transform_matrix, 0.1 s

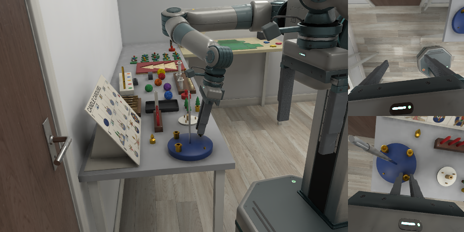R 489 5 57, 23 -4 -97, -15 -99 0, 23. L 414 441 260, 0 0 -100, 0 -100 0, 128. Base. Camera 766 892 541, -18 -89 -42, -97 22 -4
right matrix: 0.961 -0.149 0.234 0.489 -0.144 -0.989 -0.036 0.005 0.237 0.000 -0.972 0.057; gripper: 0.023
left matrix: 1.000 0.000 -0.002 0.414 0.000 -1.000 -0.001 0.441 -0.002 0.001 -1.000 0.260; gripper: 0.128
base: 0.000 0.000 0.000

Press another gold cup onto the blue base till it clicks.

right matrix: 0.961 -0.149 0.234 0.489 -0.144 -0.989 -0.036 0.005 0.237 0.000 -0.971 0.051; gripper: 0.000
left matrix: 1.000 0.000 -0.001 0.414 0.000 -1.000 0.000 0.441 -0.001 0.000 -1.000 0.260
